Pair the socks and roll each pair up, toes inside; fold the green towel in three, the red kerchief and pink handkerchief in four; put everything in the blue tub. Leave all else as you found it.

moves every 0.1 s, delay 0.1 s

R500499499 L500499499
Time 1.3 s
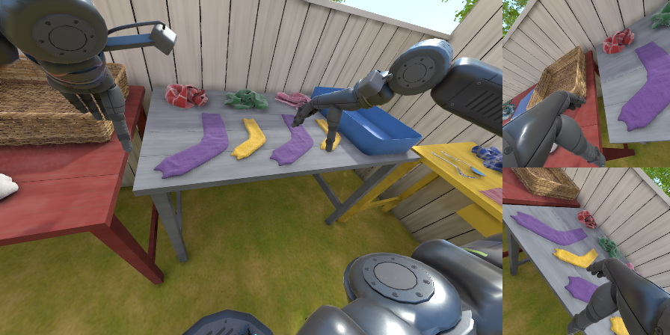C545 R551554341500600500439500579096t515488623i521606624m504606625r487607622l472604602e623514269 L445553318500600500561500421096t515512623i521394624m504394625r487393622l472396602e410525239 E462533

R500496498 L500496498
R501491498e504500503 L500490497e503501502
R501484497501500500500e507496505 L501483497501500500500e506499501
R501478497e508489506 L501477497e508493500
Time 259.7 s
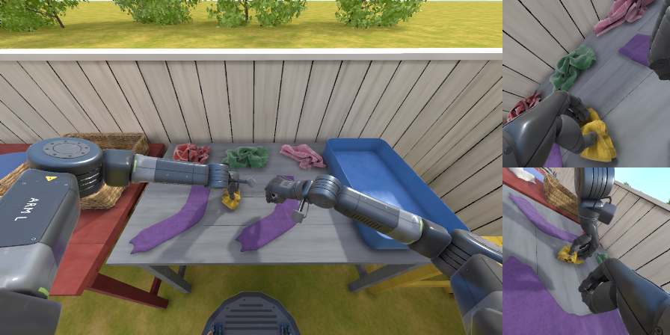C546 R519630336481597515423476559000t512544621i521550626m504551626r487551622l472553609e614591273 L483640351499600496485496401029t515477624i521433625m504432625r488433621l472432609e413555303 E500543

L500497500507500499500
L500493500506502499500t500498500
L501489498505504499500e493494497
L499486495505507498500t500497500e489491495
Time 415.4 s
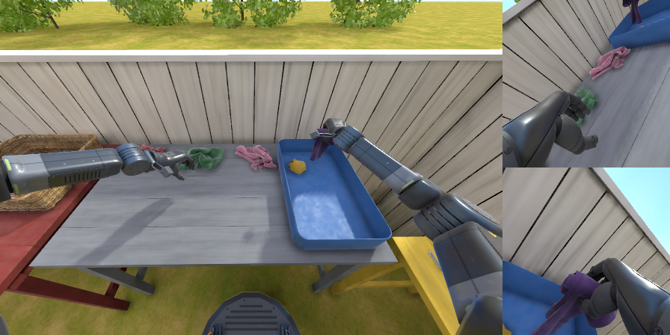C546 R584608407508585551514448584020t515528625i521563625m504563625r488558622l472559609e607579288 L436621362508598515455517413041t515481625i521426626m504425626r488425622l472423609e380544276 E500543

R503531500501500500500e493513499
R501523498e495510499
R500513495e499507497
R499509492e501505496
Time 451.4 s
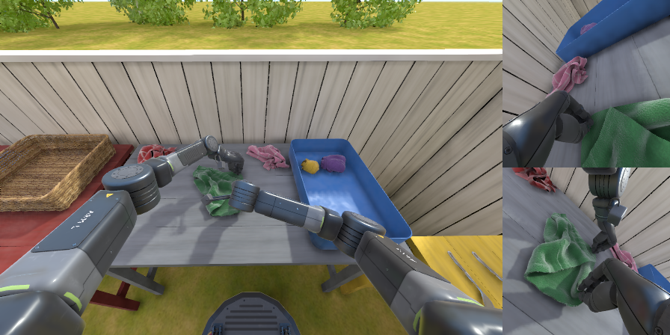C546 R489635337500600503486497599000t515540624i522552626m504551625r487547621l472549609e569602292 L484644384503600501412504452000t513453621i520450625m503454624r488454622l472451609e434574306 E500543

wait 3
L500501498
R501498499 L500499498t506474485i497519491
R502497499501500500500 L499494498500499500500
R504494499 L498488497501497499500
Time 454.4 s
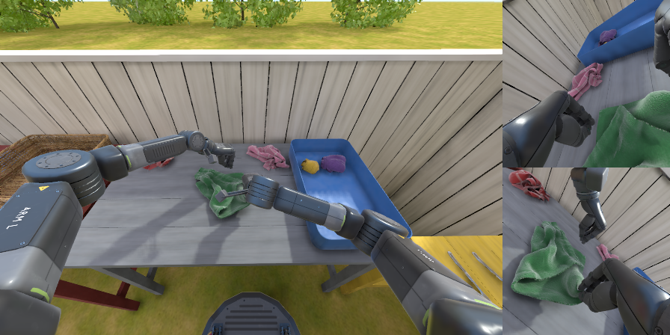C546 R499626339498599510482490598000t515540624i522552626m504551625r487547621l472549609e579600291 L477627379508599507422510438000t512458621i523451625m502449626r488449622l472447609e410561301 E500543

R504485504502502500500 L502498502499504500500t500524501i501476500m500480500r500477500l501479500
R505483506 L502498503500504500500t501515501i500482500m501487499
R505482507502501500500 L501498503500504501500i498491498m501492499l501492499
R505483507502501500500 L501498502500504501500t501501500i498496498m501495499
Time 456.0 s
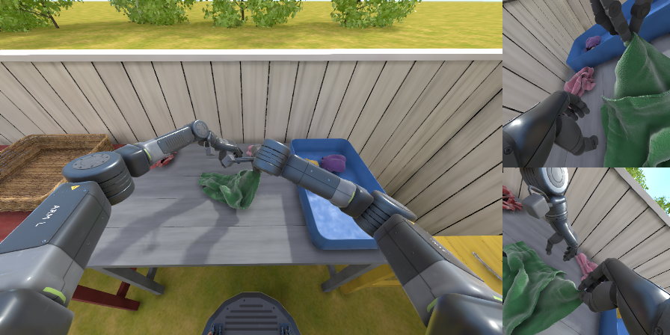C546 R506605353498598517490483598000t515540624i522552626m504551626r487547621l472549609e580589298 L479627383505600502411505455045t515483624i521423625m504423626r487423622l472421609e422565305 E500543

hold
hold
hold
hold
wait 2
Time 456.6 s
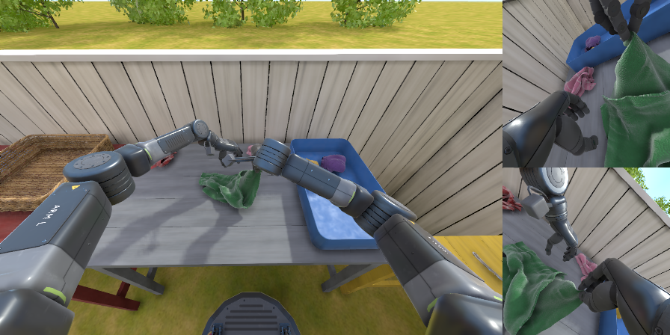C546 R506605353498598517490482598000t515540624i522552626m504551626r487547621l472549609e580589298 L479627383505600502411505455045t515483624i521423625m504423626r487423622l472421609e422565305 E500543

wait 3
L504497497500501500500t500503500i500498500m500498500r500497500l501498500
L508495496
L513492494500502500500t500502500
L517492492l500499500
L519493489501502500500
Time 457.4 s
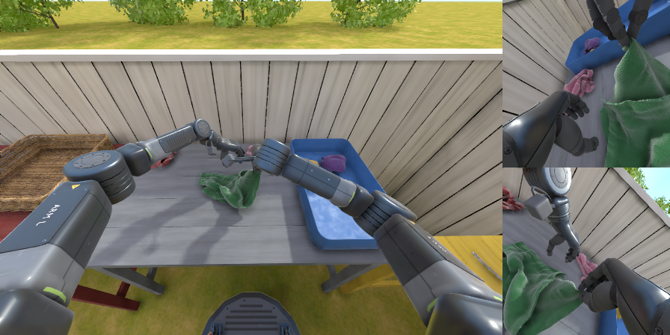C546 R506605353498598517490482598000t515540624i522552626m504551626r487547621l472549609e580589298 L482626382505600502410505457049t515485624i521421625m504421626r487420622l473419609e422564305 E500543

L518495488501502500500e501493502
L517496487500502500500
L517499487499502501500
L515503487499503501500
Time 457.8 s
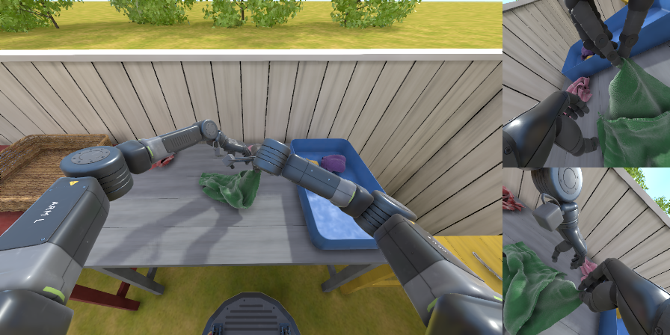C546 R506605353498598517490482598000t515540624i522552626m504551626r487547621l472549609e580589298 L489624378505600502409505459050t515486624i521421625m504421626r487420622l473418609e422562305 E500543

L513506487500503501500
L507512491
L502516495
L500515498
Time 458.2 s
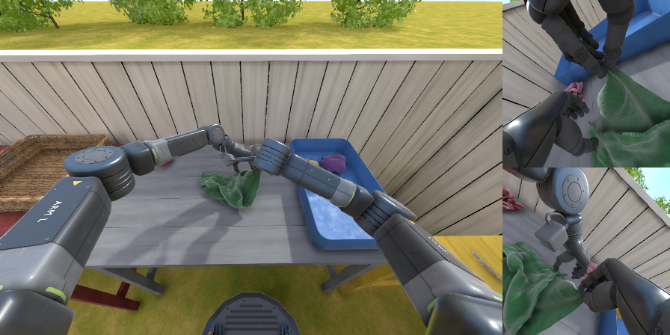C546 R506605353498598517490482598000t515540624i522552626m504551626r487547621l472549609e580589298 L494627373503600502407504462050t515486624i521421625m504421626r487420622l473418609e423563306 E500543

L500511499
L500505499
hold
hold
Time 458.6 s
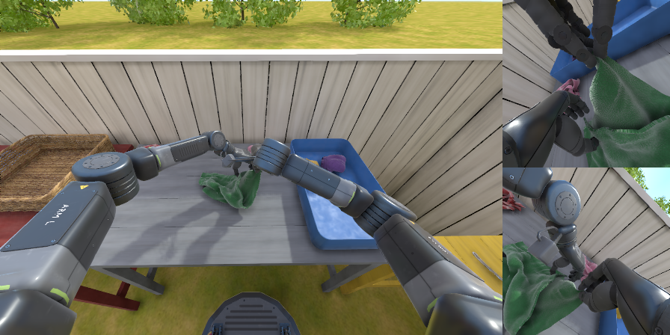C546 R506605353498598517490482598000t515540624i522552626m504551626r487547621l472549609e580589298 L494632373503600501407504462050t515486624i521421625m504421626r487420622l473418609e424566305 E500543

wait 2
L499498499t500496500i500503500m500504500r500504500l500502500
Lt500495500i500505500m500506500r500505500l500504500
L498498498t500495500r500505500
L498498498t500495500i500505500m500506500r500506500l500504500
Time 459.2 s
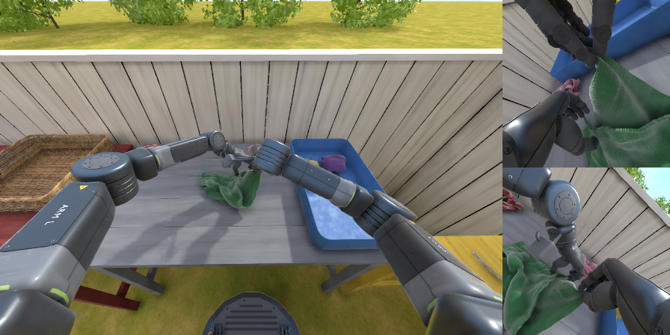C546 R506605353498598517490482598000t515540624i522552626m504551626r487547621l472549609e580589298 L494632373503600502407504462044t515483625i521424625m504424626r487423622l473420609e424566305 E500543

L498498498t500496500i500505500m500506500r500506500l500504500
L498499498t500496500i500505500m500506500r500506500l500504500
L498499498t500496500i500505500m500506500r500506500l500504500
L498499498t500495500i500505500m500506500r500506500l500504500
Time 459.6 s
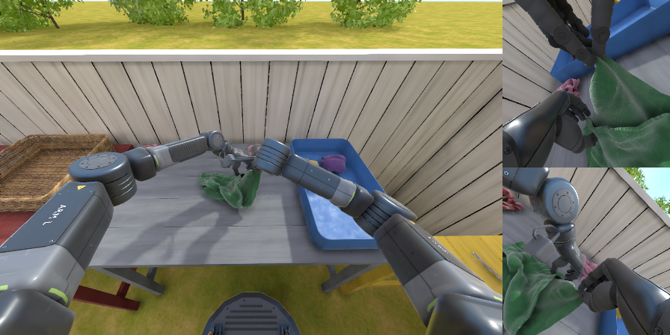C546 R506605353498598517490482598000t515540624i522552626m504551626r487547621l472549609e580589298 L493632372503600502407504462032t515478625i521430625m504431626r487430622l473425609e423566305 E500543

L498499498t500495500i500505500m500506500r500506500l500505500
L498499498t500495500i500505500m500506500r500506500l500505500
L498499498t500495500i500505500m500506500r500506500l500505500
L498499498t500495500i500505500m500506500r500506500l500505500
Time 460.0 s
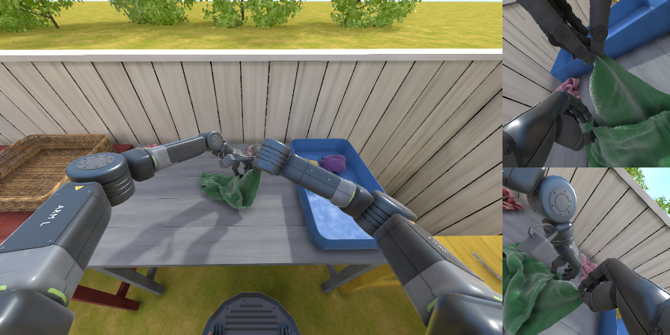C546 R506605353498598517490482598000t515540624i522552626m504551626r487547621l472549609e580589298 L492632372503600502408504462022t515473625i521435625m504438626r487436622l472430609e422566305 E500543

L498499498t500495500i500505500m500506500r500506500l500505500
L498498498t500495500i500505500m500506499r500506500l500506500
L498498498t500495500i500505500m500506499r500506500l500506500
L497498498t500494500i500506500m500506500r500506500l500506500
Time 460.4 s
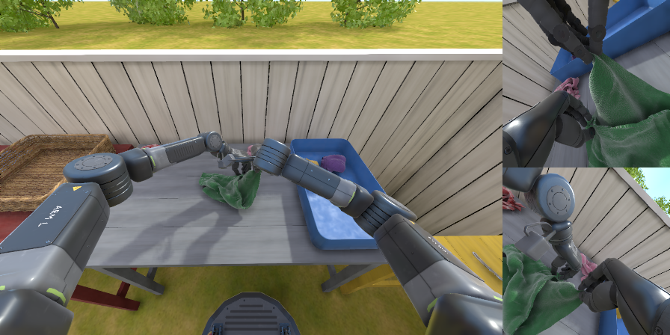C546 R506605353498598517490482598000t515540624i522552626m504551626r487547621l472549609e580589298 L491632372503600502407504462008t515467625i521442626m504446626r487445622l472437609e421566304 E500543

L497499498t500494500i500506500m500505500r500506499l500506500
Lt500494500i500506500m500504500l500506500
Lt500492499i500507498l500506500
L500499499t500491499l500506500
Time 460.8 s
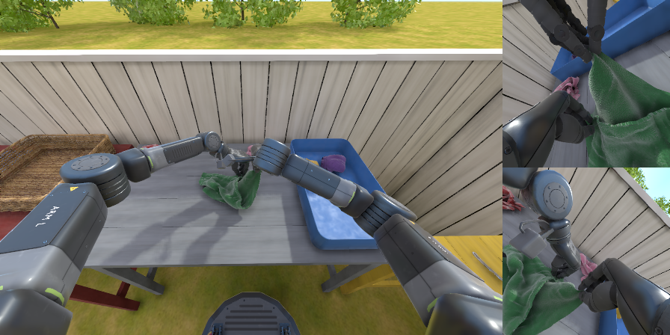C546 R506605353498598517490482598000t515540624i522552626m504551626r487547621l472549609e580589298 L490632371503600502408504462000t515463625i521446626m503450626r487451622l472444610e420566304 E500543

Lt500488496i500507498m501504498
Lt502474490i499513495m501507496
Lt504462481i498520491m502510494
Lt504461479i497522489m501509494
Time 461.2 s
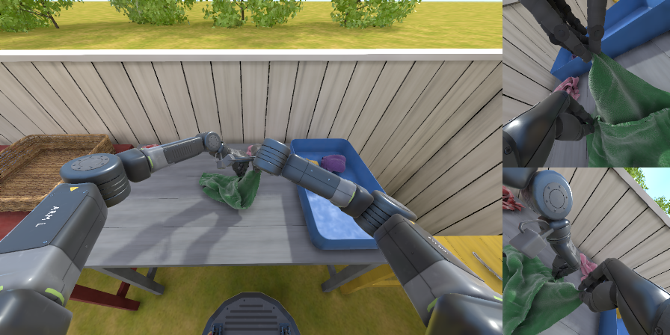C546 R506605353498598517490482598000t515540624i522552626m504551626r487547621l472549609e580589298 L490632371503600502407504462000t516461626i522449626m504454625r487452621l472450610e420566304 E500543

Lt505465481i497522490m501506497
hold
hold
hold
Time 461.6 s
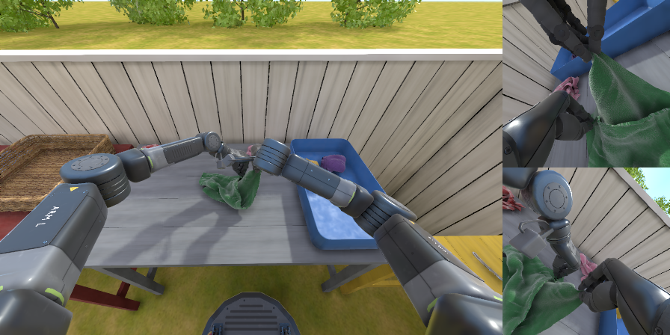C546 R506605353498598517490482598000t515540624i522552626m504551626r487547621l472549609e580589298 L490632371503600502407504462000t516456624i522449626m506457624r487452621l472450610e420566304 E500543

L496494497500498500500
L491489496500497500500
L485484493500494500500e481484496
L481481490500493500500
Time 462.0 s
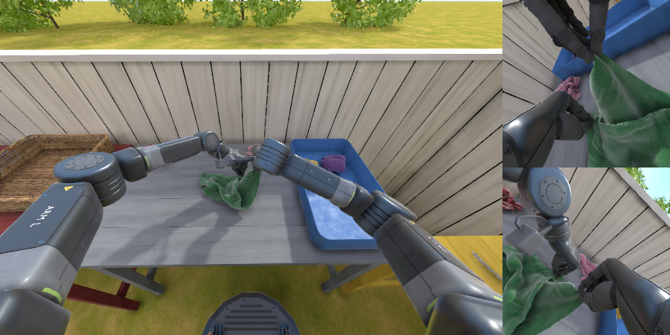C546 R506605353498598517490482598000t515540624i522552626m504551626r487547621l472549609e580589298 L489631371503600502408504461000t516456624i522449626m506457624r487452621l472450610e417564303 E500543

L478481488500492500500
L478483486500491499500
L478485484500491499500
L478486483501492499500
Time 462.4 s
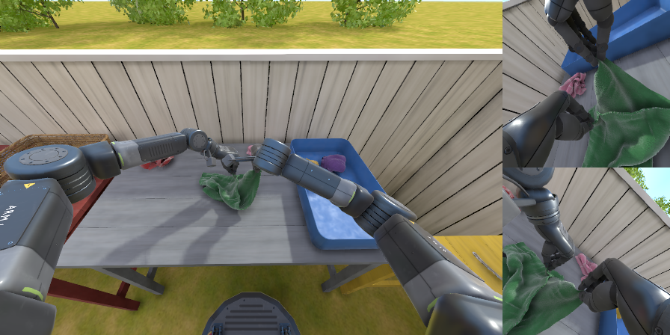C546 R506605353498598517490482598000t515540624i522552626m504551626r487547621l472549609e580589298 L480623366504600502414504449000t517456624i522448626m506457624r487452621l472450610e406556299 E500543

L478488482501492499500e475483483
L478490481500491499500
L478493480500491499500
L477498479501492499500
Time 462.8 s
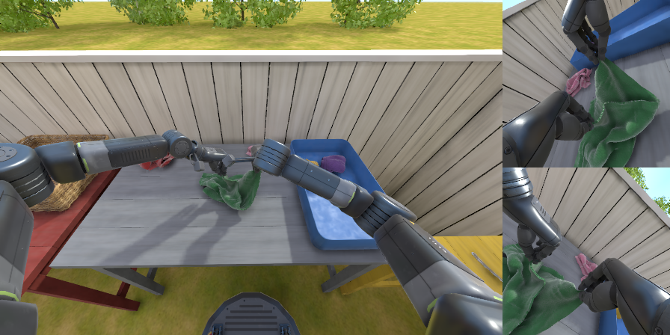C546 R506606353498598518490482598000t515540624i522552626m504551626r487547621l472549609e581589298 L471619359505600504421507439000t517456624i522448626m506457624r487452621l472450610e395550292 E500543

L478501479502493499500
L479505479501493498500
L480508479501493498500
L481511479501494499500
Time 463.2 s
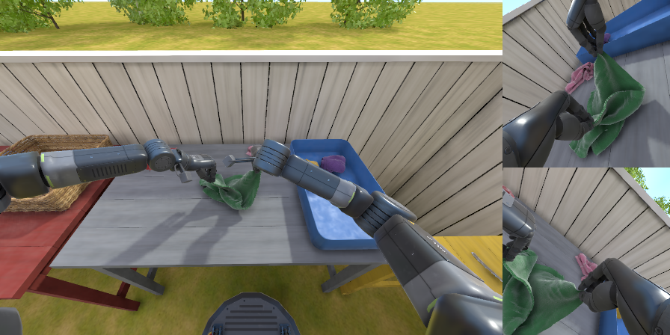C546 R506606353498598517490482598000t515540624i522552626m504551626r487547621l472549609e581590298 L461620351507600507428509431000t517456624i522448626m506457624r487452621l472450610e385549282 E500543

L482514479502494499500
L484515481502495499500
L488513484501496499500
L492509489500497499500
